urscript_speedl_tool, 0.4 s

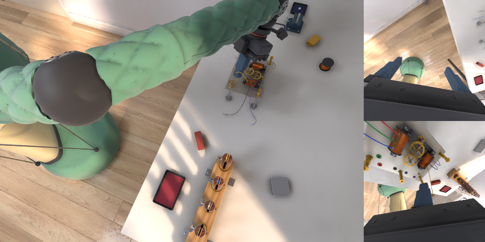R 105 649 402, -30 86 -42, 49 -24 -84, 0. L -185 456 695, 0 100 0, 44 0 -90, 110. Camera 794, -10 93 36, 99 10 0

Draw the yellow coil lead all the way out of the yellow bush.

speedl(in_tool([0.005, 0.001, 0.010, 0.00, 0.00, 0.00]), a=5) # right
rq_move(216) # right
speedl(in_tool([0.001, 0.001, 0.000, 0.00, 0.00, 0.00]), a=5) # left
rq_move(0) # left
